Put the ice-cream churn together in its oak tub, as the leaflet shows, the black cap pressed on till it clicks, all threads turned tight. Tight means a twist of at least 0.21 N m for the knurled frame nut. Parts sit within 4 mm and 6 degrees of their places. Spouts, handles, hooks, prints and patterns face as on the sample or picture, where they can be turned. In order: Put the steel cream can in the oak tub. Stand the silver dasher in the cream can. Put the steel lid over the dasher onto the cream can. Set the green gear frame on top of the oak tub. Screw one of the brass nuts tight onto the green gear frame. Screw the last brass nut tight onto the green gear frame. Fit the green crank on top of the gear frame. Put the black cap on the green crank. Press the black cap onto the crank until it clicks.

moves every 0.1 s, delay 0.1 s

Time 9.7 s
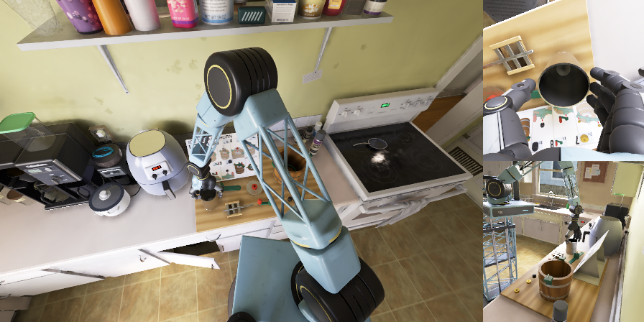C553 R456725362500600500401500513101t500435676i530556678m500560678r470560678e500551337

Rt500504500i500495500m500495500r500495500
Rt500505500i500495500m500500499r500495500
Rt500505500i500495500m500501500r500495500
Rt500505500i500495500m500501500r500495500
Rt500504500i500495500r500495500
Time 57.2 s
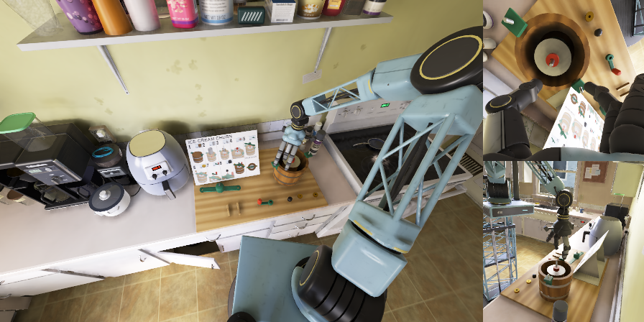C553 R562693409498600498449498414079t500448676i530625657m500550678r470625657e602545335

R438517484499520501500
R438518485499520501500
R438518484499520501500
R438519485500520501500
R438519484500520502500
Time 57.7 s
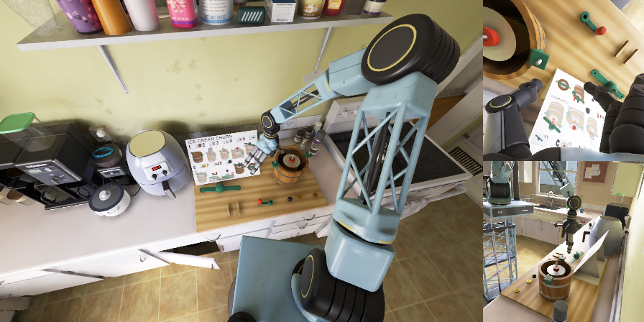C553 R530700401497600498421497438078t500448676i530625657m500550678r470625657e578543344

R439518484500520502500
R441518484500520501500
R441518485500519501500
R441518485500519501500
R442519485500519502500
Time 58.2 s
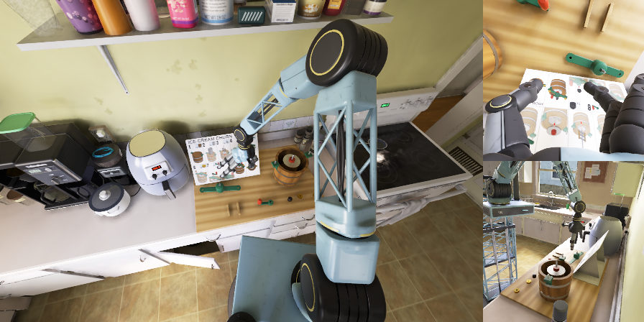C553 R499710393495600499405495470078t500448676i530625657m500550678r470625657e551546349

R443522485500518502500
R448527486500517501500
R458533489500513501500
R470535492500509501500
R486528496500505501500
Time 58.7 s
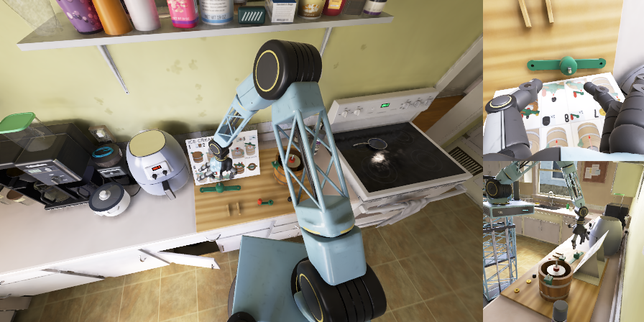C553 R471723386494600500400494501078t500448676i530625657m500550678r470625657e523554351

R496518499
R501508500
hold
R501500500
hold
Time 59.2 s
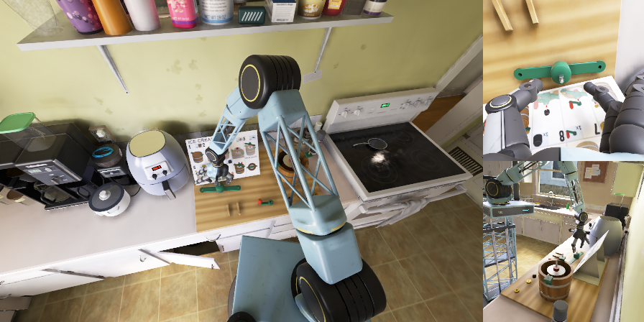C553 R467732385493600500400493506078t500448676i530625657m500550678r470625657e517561353

hold
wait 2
R501506499500499500500t500502500m500498500
R502513499t500505500m500495500
R502520499500499500500
R501523500t500505500m500495500
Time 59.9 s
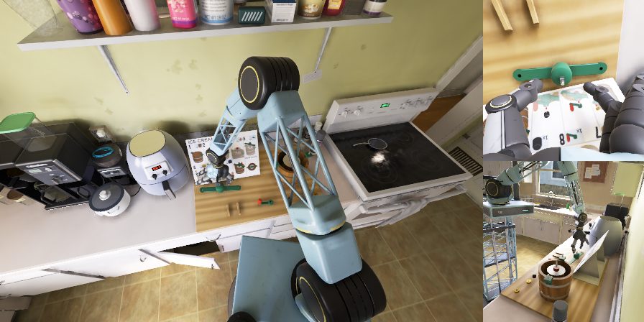C553 R468734385493600500400493505076t500449676i530625657m500548678r470625657e516562354

R501524500501499500500t500505500m500495500
R501522500t500505500m500495500
R500517500t500505500m500495500
R500512499500500500500t500505500m500495500
Rt500505500m500495500
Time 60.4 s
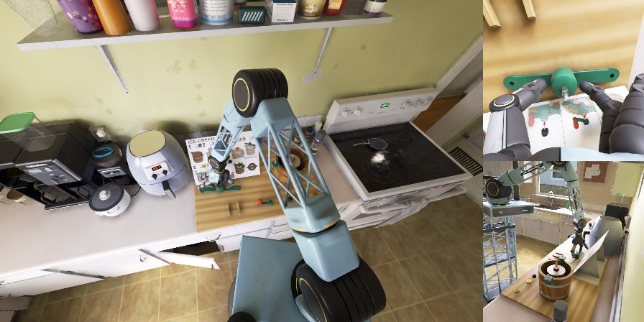C553 R468745385493600501400493504062t500456676i530625657m500541678r470625657e512571357

Rt500505500m500495500
R500500500t500505500m500495500
Rt500506500m500495500
Rt500506500m500499500
Rt500506500
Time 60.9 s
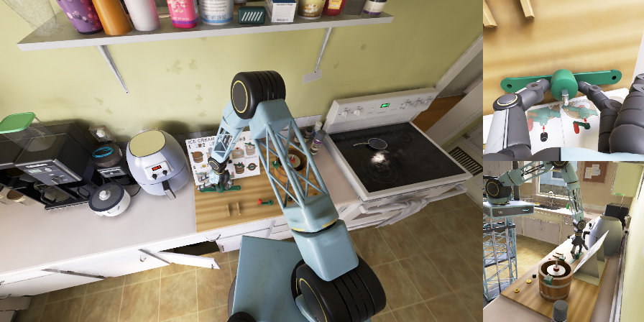C553 R468747385493600501400493504050t500462676i530625657m500535678r470625657e511572358

Rt500504499m500493498r500499501
Rt500511497i500496503m500480495r500496504
R500499500t500517494i500492506m500470490r500493506
R500496500t500519494i500492507m500469490r500491507
R500491500t500520494i500492506m500469490r500490508
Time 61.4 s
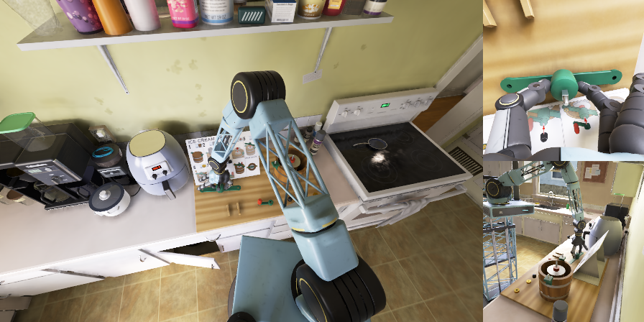C553 R468747385493600501400493504045t500465676i530621660m500534678r470621660e511572358

R500484500i500492506r500493505
R500474500i500492506r500497502
R501465500i500492505r500498501
R501466500i500492505m500469489r500497502
R501473500r500496503
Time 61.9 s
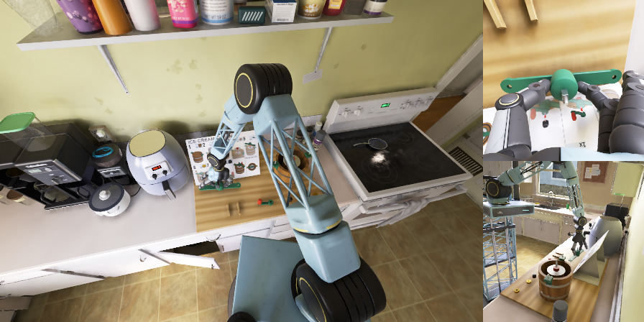C553 R468738385493600501400493504044t500465676i530610669m500533678r470609669e514565355

R500486499i500494503r500495503
R500494500i500494503r500498501
Rr500501499
Ri500495502r500499500
R500497500
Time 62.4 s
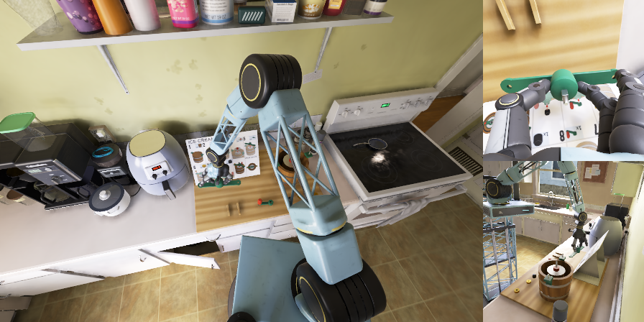C553 R468731385493600501400493504044t500465676i530600674m500533678r470605672e517560353

R500491500i500496502r500496502
R500481500i500497501r500495502
R501465499
R502451499r500495502
R508440502r500495502
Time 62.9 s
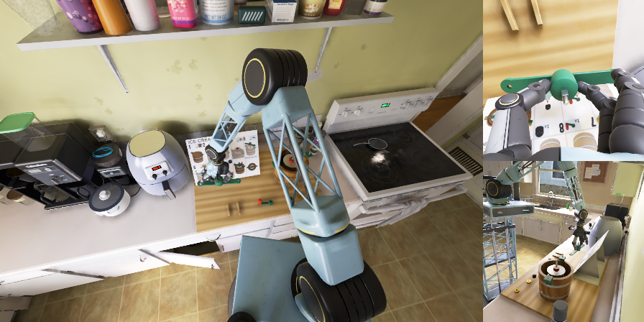C553 R468725385493600501400493504044t500465676i530594676m500533678r470600674e520555350

R516436504500499500500
R530440508499498500500
R544450511499497500500
R556465514499496500500
R563478516500496500500
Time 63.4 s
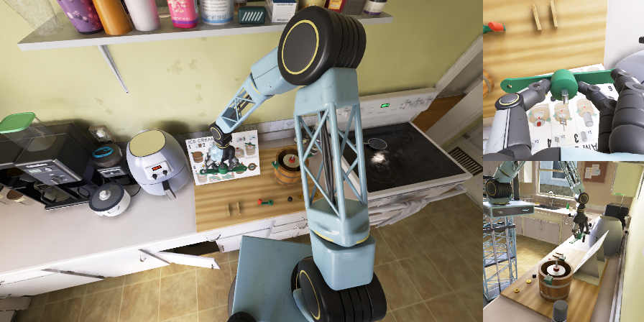C553 R479696388493600501400493501044t500465676i530594676m500533678r470595676e539537339

R566488517500496500500
R567494517499496499500
R567496517499495499500
R567497517500495500500
R566496517500496500500
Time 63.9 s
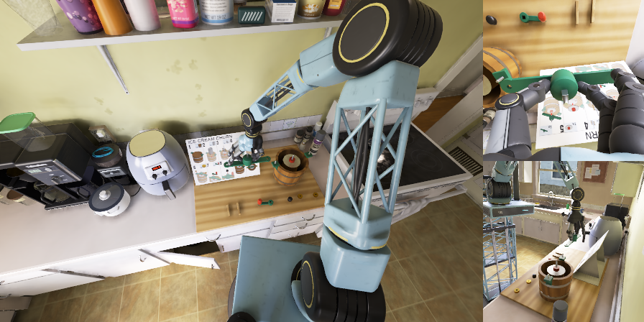C553 R512690396493600500400493493044t500465676i530594676m500533678r470595676e562533336

R567496516500496499500
R566496517500496499500
R565496517500496500500
R566497516500496500500
R566497517501495499500
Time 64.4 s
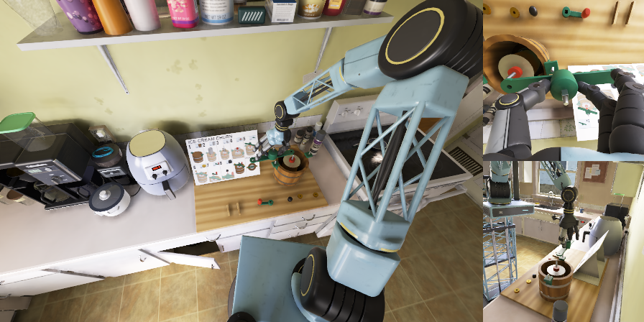C553 R546689405493600499401493485044t500465676i530594676m500533678r470595676e584535334

R561500515500496499500
R552503513500497499500
R534508508500498500500
R516510504
R503506501
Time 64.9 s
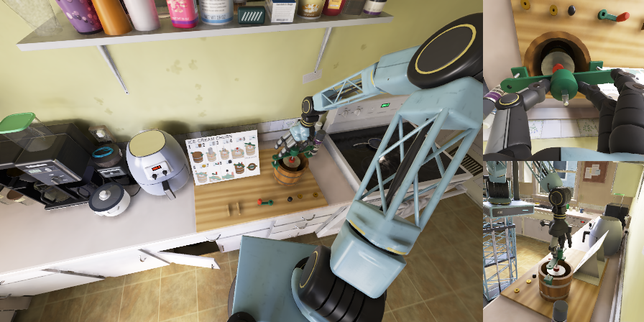C553 R574691412493600498403492479044t500465676i530594676m500533678r470595676e599541333

hold
R500498499501500499500
hold
hold
R499498500
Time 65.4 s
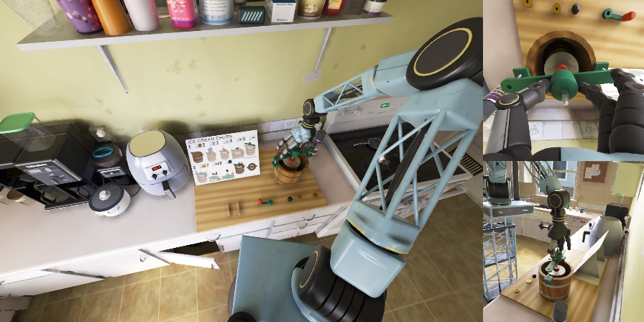C553 R575693413493600499403493478044t500465676i530594676m500533678r470595676e600542334

hold
hold
hold
R500503499
R499508499500501501500
R499511499
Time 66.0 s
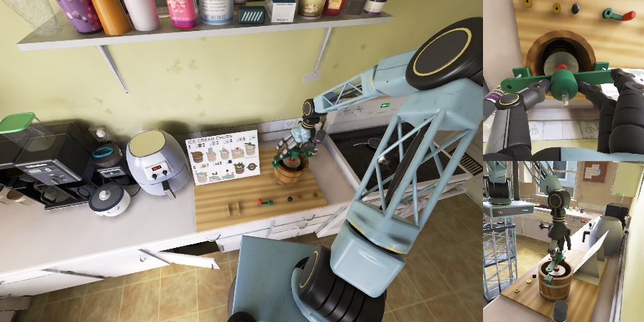C553 R575693413493600499403493478044t500465676i530594676m500533678r470595676e600542334

R500510500500501500500
R500510500
R500510500
R500511499
R501510499
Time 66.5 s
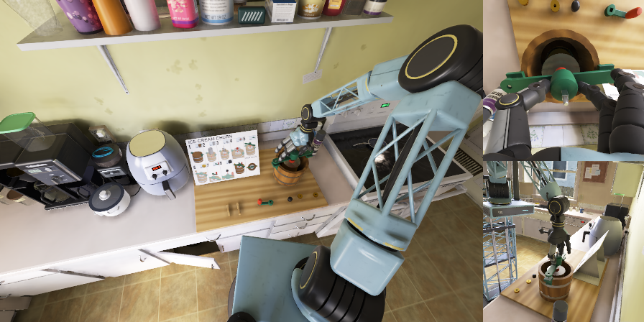C553 R575700412493600499402493480044t500465676i530594676m500533678r470595676e600546338

R500507499
R500503500
hold
R500499500
hold
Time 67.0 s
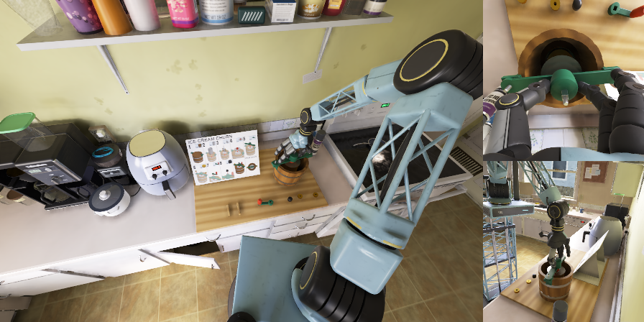C553 R575704412493600499402493480044t500465676i530594676m500533678r470595676e601548340

hold
R500492499t500515496m500477493
R500484497500498500500t500505499m500492498
R504475484502489500500t500499500m500500501
R510472469504479500500m500501500
R515482456505470501500
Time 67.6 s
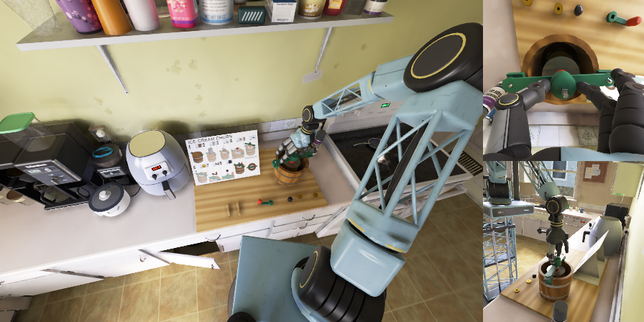C553 R576698408493600500405493470045t500464676i530594676m500533678r470595676e601544335

R517498450504465502500t500497500i500514493m500504500r500513493
R518513448504462502500i500520489r500517491
R520522445505460503500r500517490
R518534448504463504500i500516489r500515490
R515548458503470504500i500512491r500513490
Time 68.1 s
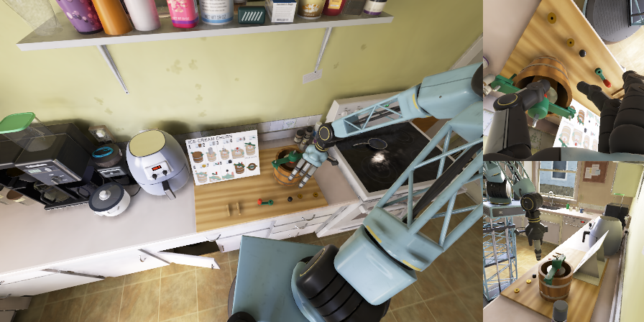C553 R585700382488599503444496417051t500462676i530612667m500536678r470611667e617538317

R510560472502479502500i500510492r500510492
R505565483501487501500i500506495r500507494
R502563491500494500500r500504497
R501560497
R500548499i500501499
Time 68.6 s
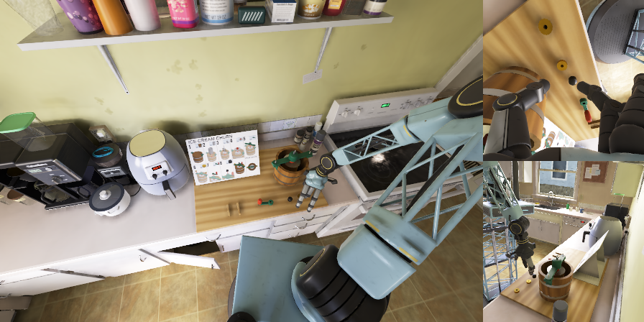C553 R589731371483599502470497405051t500462676i530624658m500537678r470624657e630557326

R500532500
R500516500500500499500
R501506500
hold
R500500500500500500500
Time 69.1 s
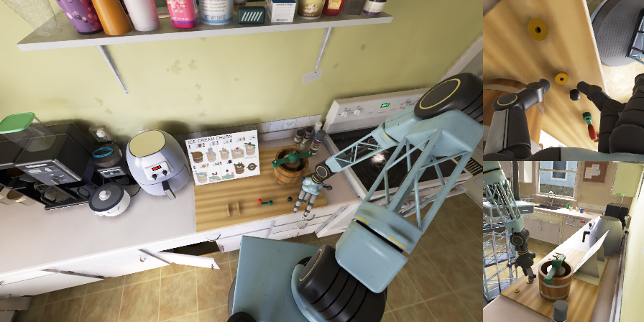C553 R589744371484599502469497405051t500462676i530624657m500537678r470624657e626567338

hold
hold
hold
hold
R500503501t500504500m500496500
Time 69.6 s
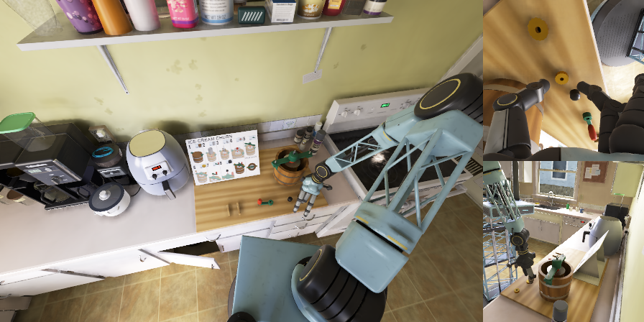C553 R589744371484599502469497405051t500462676i530624657m500537678r470624657e626567338

R501507502t500505500m500494500
R501511502t500505500
R500513501t500505500m500494500
R499511501t500505500m500494500
R499507501t500505500m500494500
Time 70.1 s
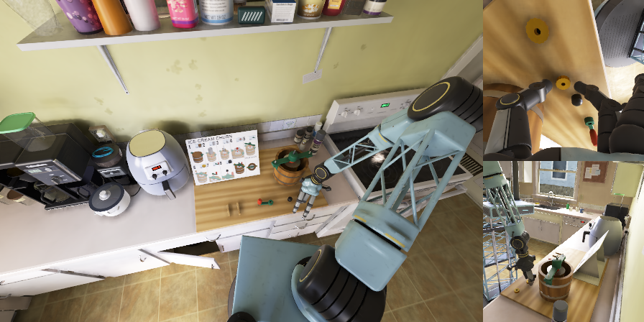C553 R589748372484599502470496405039t500467676i530624657m500530678r470624657e626571341

R501503500t500505500m500494500
R501501499t500505500m500494500
Rt500505500m500494500
Rt500506500m500494500
Rm500499500
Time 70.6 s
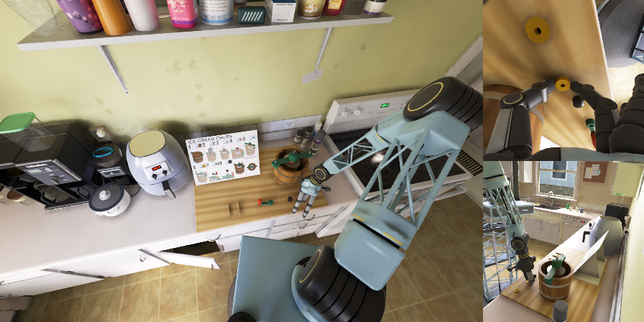C553 R589749372484599502469497405027t500471676i530624657m500522679r470624657e624571342

Rt500503499
Rt500504499i500499501m500494498r500499501
Rt500507498i500495504m500489496r500494505
Rt500509497i500493506m500485495r500493506
R499499499i500492506m500488496r500492506
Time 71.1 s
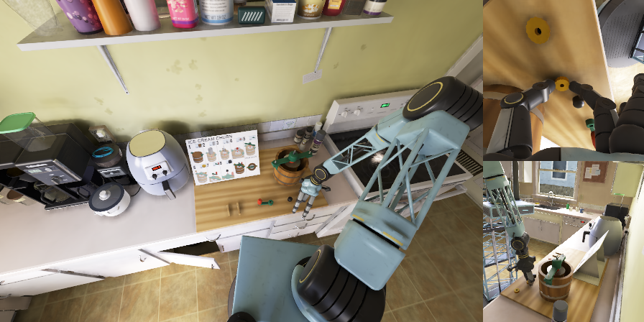C553 R589749372484599502469497405023t500472676i530622659m500519678r470622660e624571342

R499493499i500492506r500492506
R500486499t500509497i500492506r500492506
R501476499t500506498i500492505m500492497r500492505
R500469500t500504499i500492505m500495498r500492505
R500470500i500492505r500494504
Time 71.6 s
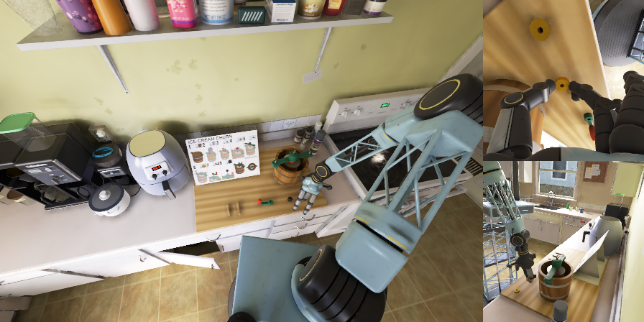C553 R589742372484599502469497405023t500473676i530610668m500520678r470610668e626568338

R500477500t500505499i500495503m500492498r500495503
R500488500i500495503m500491497r500495503
R500495500t500506498i500495503m500490497r500495502
Rt500507498i500494504m500489496r500494503
Rt500508498i500494503m500488496r500494503
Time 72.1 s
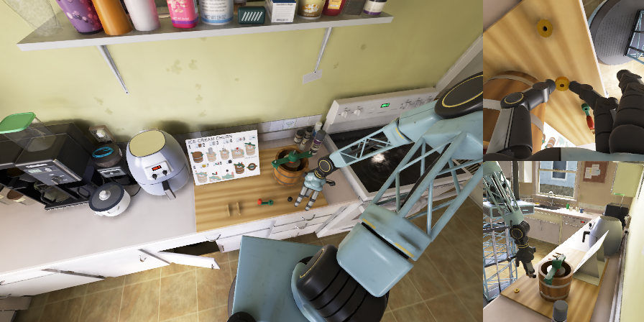C553 R589734372484599502469497405023t500473676i530602673m500520678r470602673e629561330

R499499500t500509497i500495503m500487495r500495503
R500493500i500496502r500496502
R500485500
R500470500
R499457501
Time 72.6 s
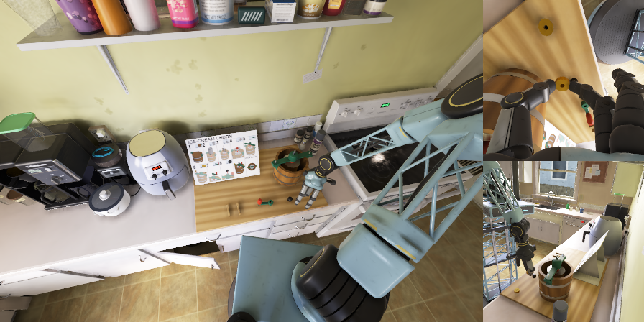C553 R589730372484599502469497405022t500474676i530596676m500520678r470595676e630559328

R493446505500498500500
R484443510500496500500
R473448520500493501500
R463457528500490501500
R455470534499488501500
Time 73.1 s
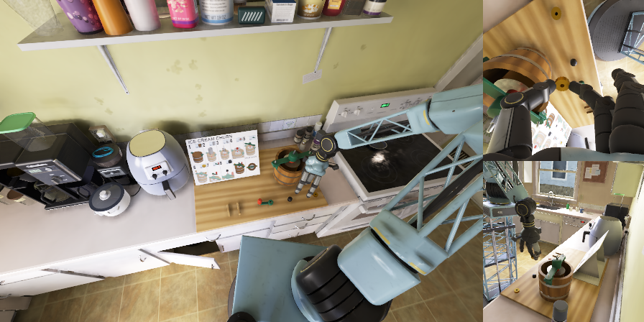C553 R581704378484599501476497403022t500474676i530596676m500520678r470595676e629545314

R449480538499487500500
R447488539500487500500
R447492538500487501500
R453496535500488501500
R459500530501489501500
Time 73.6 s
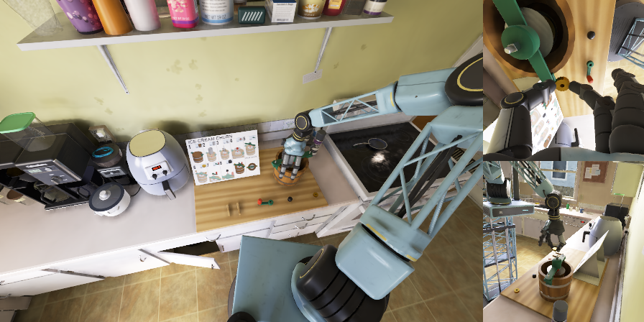C553 R555695396484599496499496400022t500474676i530596676m500520678r470595676e620549328

R473506520501493500500
R487510508501497500500
R497507502t500507498i500499500m500489496r500499500
Rt500506498
Rt500504499i500501499m500493498r500502499
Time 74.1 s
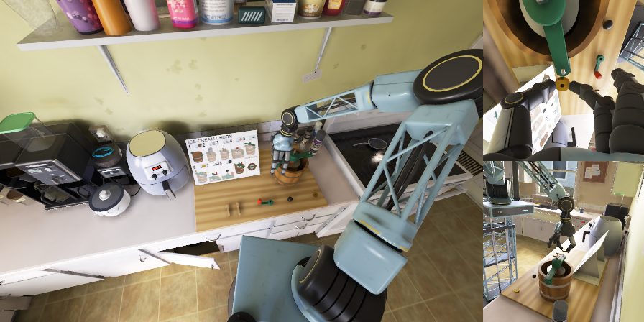C553 R546698403484599495508496400022t500474676i530595676m500520678r470594676e614556338

R500500500t500503499i500506497m500494498r500507497
Rt500504499i500509496r500509496
Ri500509496r500509496
Ri500507496r500506497
hold
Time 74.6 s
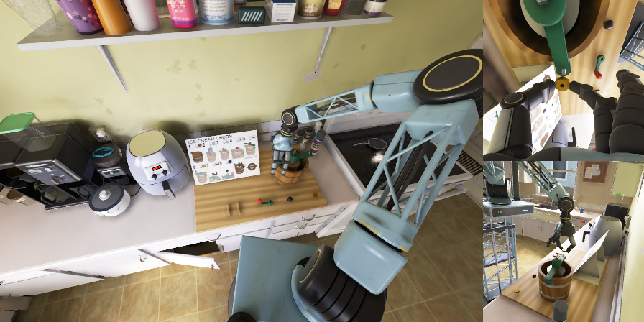C553 R546698404484599496508497400023t500473676i530603672m500520678r470604672e614556338

Rr500502498
hold
R501500499
R503501499
R507503499
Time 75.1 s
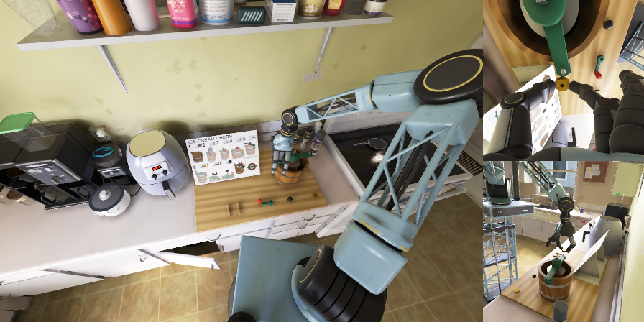C553 R546698403484599496508497400023t500473676i530606670m500520678r470606670e615556338

R508505499
R506506499
R503507499
R501507499
R501507500
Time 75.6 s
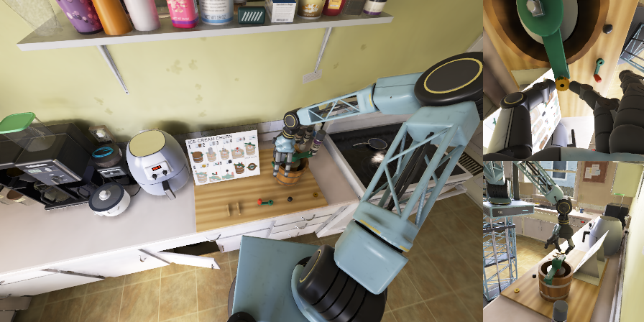C553 R549701403484599496508497400023t500473676i530606670m500520678r470606670e616557338

R500507500
R500505500
R500503500
hold
Rt500505499m500492498r500500501
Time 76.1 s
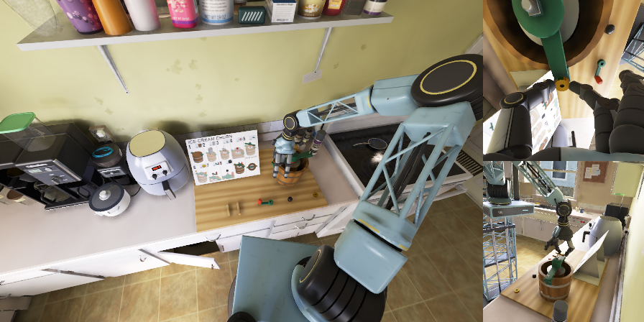C553 R549704403484599496508497400023t500473676i530606670m500520678r470606670e616559340

Rt500506498i500498501m500491497r500497502
Rt500507498i500495503m500490497r500494504
R500501499500502500500t500508498i500493504m500488496
R500500499500511499500i500493504m500487496r500493503
R499500499500523498500i500493503r500495502
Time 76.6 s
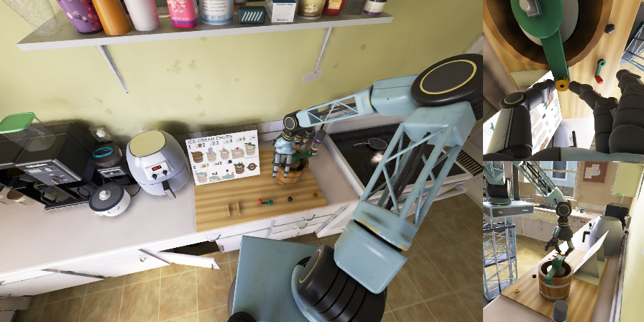C553 R549704403484599496505497400023t500473676i530601673m500519678r470602673e616559339

R498500500499534497500i500495502r500495502
R498500500499541496500m500488496r500497502
R498500501498544496500
R498499501498546496500
R498500502497547497500
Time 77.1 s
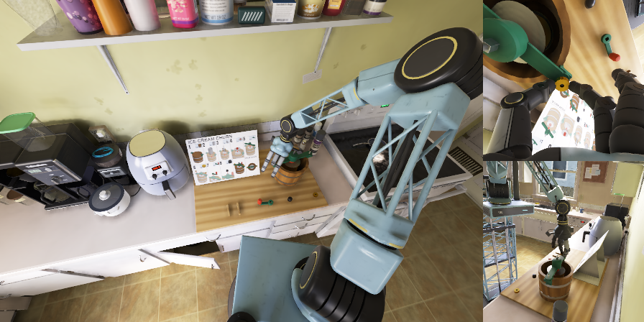C553 R548704403490599503442496419022t500473676i530596675m500519678r470596676e600547340

R498500502496549498500
R499500503496550498500
R499500503496552498500
R500500503496554499500
R500500503497556500500
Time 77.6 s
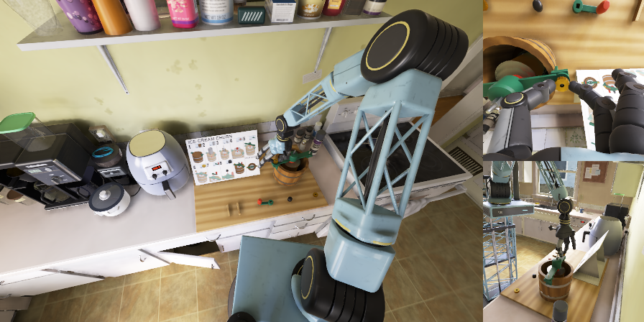C553 R548704404497600502400497496022t500473676i530596675m500519678r470595676e579540341

R501500502499557501500
R501500502500557501500
R501500502500556500500
R501500501500556500500
R500500501500556500500
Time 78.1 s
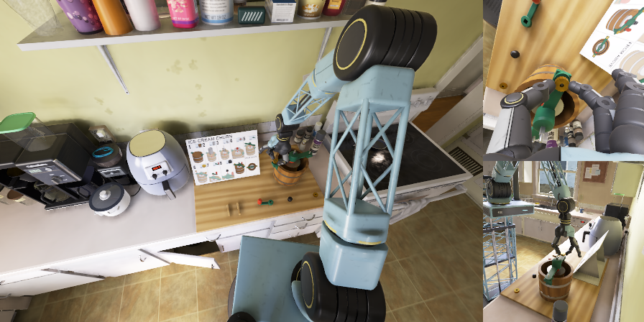C553 R549704404498600503444497583022t500473676i530596675m500519678r470595676e563537341

R501500501500551500500
R500500501500532500500
R500500501
hold
hold
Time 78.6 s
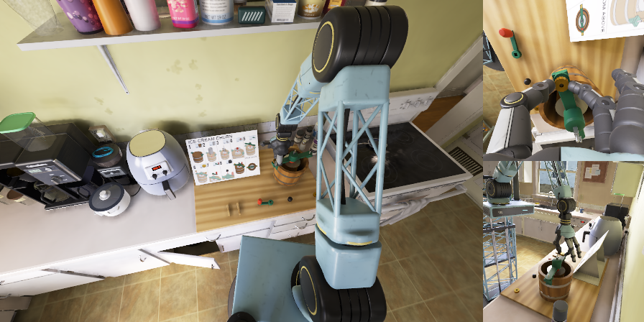C553 R549704404500600503500497600022t500472676i530596675m500518678r470595676e551536341

R499500501500496500500t500507498m500492497
R499500501500490500500t500502499m500498499
R499500500500473500500t500499500m500501500
R499500499500456500500
R500500498500446500500t500499500m500501500
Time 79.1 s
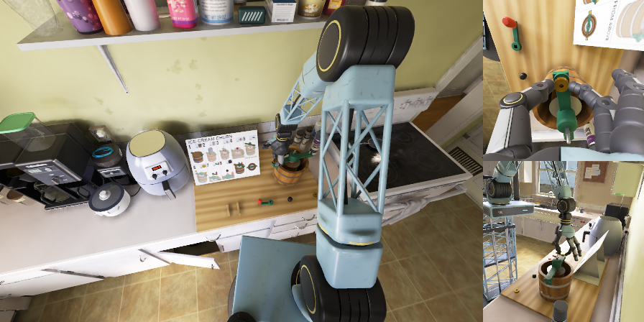C553 R549703404500600503475497597025t500471676i530596675m500519678r470595676e553536341

R501500498500444500500m500501500
R501501498500445500500t500497500m500503500
R500501499500445500500t500496499i500511495m500506499r500511494
R501500500500446500500t500498499i500520489m500508499r500517491
R501500501500446500500t500500499i500520488m500505499r500522486
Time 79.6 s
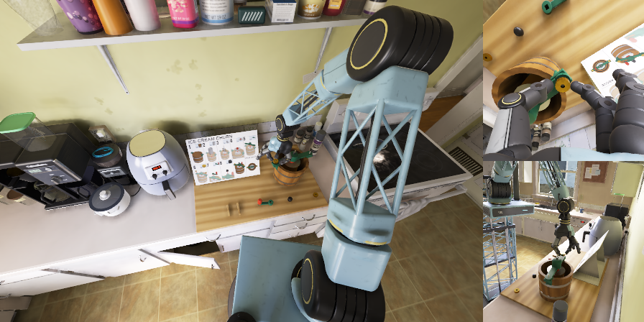C553 R549704404497600502405497531033t500468676i530601674m500525678r470600674e570538341

R500500500500446500500t500502500i500516489m500502500r500518487
R500501500499446500500t500502500i500511491r500511491
R500500500500447500500t500502500i500508493r500511491
R500501500500448500500m500499500
R500500500500448500500i500503497r500505496
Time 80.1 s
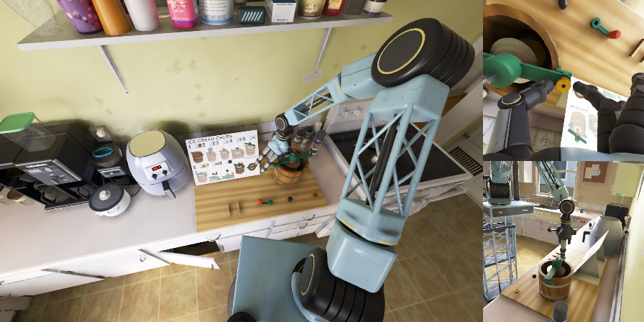C553 R549704404497600498421497439035t500469676i530622659m500528678r470620661e587544342

R500500500500448500500r500503497
R500500501500449500500
R500500500500449500500i500501500
R499501500500463500500
hold
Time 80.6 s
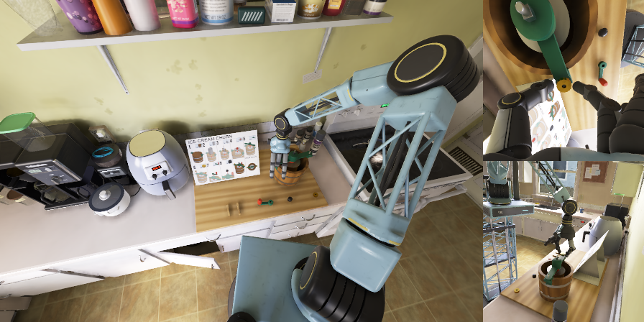C553 R549704404500600496501496400034t500470676i530625656m500528678r470624657e600552343

R500500500500497500500
hold
hold
R500500499500502500500
Rt500504500m500496500
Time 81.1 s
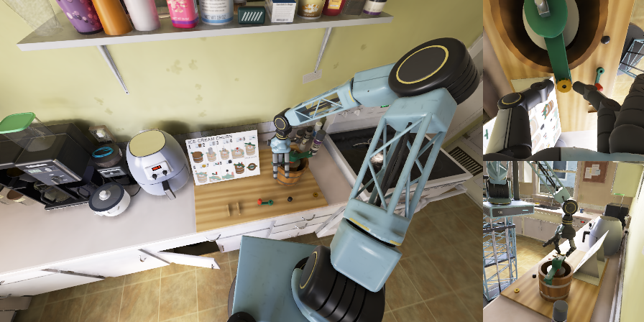C553 R549704404500600496508496400034t500470676i530625657m500528678r470625657e602553344

R500500500500503500500t500505500
R501500500500505500500m500496500
R501500500500507500500t500505500m500495500
R500500500500509500500t500504500m500501500
R499500500500515500500t500501500m500499500
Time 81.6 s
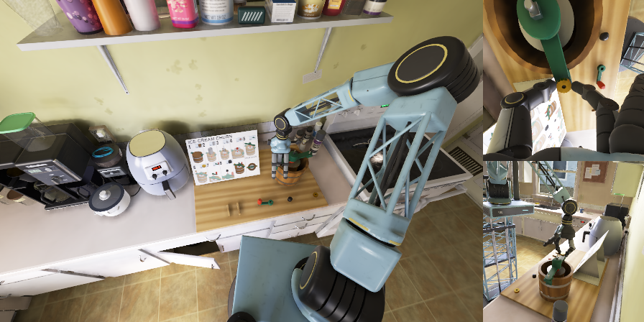C553 R549704404499600496499496400026t500475676i530625657m500524678r470625657e601552343

R499500500500521500500t500503499i500498501m500494498r500498502
R500500499500533500500t500505498i500495505m500488496r500493506
R500499499500545500500t500507498i500492507m500486496
R500500500500552500500i500492506m500488496r500492506
R500499500500553500500t500507498i500492506r500492506
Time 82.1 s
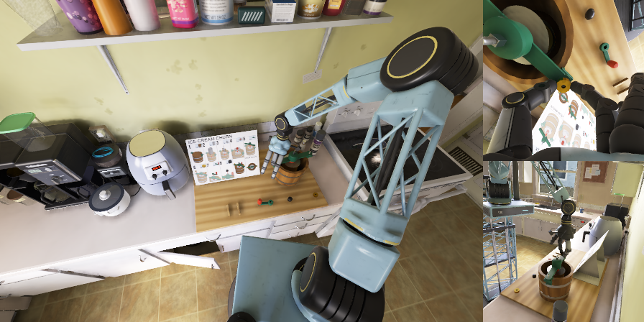C553 R549704404498600497445496417023t500476676i530620662m500522677r470619662e594548343

R500499500500553500500i500492506r500492506
R500499500500552500500i500492505r500492505
R500499500500553500500i500492505r500492505
R500499500500554500500i500492505r500492505
R499499500500554500500i500492505r500492505
